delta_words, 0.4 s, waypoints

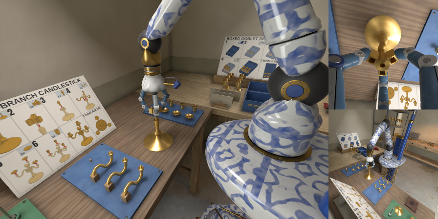R -50 309 538, -1 100 0, -78 -1 -63, 48, tips 0 -33 146, 26 15 146, -28 17 146. Base. Camera 1274, -2 50 87, 100 5 0

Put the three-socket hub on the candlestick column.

R down 10 away 1 tipaway 0 close 15t500522492i472485486m528483485 B500500500
